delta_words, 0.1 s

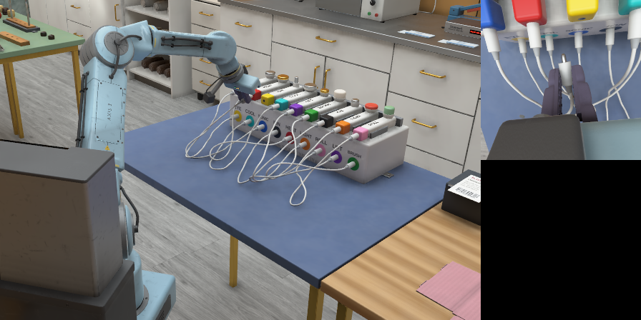R 19 559 1553, 34 85 40, 76 0 -65, 12. Camera 706, 1 44 90, 100 -2 0

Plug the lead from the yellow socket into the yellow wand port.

R right 27 down 8 away 3 cw 5 close 12
